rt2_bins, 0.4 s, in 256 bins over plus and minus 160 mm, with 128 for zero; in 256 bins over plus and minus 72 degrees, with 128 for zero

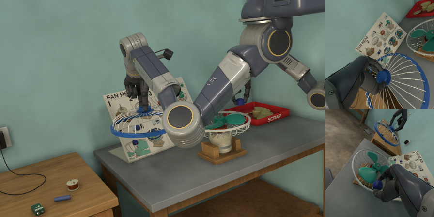R 442 3 199, 1 0 -100, 18 98 0, 14, tips 15 26 124, 15 66 125, 7 45 63, -10 42 56, -22 42 51. L 443 411 270, 0 0 -100, -94 34 0, 33, tips 16 -22 124, 24 -71 126, 6 -71 125, -10 -43 56, -22 -42 51. Base. Camera -560 848 541, 86 -43 -25, -47 -87 -12

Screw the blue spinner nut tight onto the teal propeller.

0 128 178 125 128 128 155 255 128 128 128 128 128 128 128 128 128 128 128 128 128 128 128 128 128 128 128 128 128 206 128 128 128 128 128 128 128 128 128 128 128 128 128 128 128 128 128 128
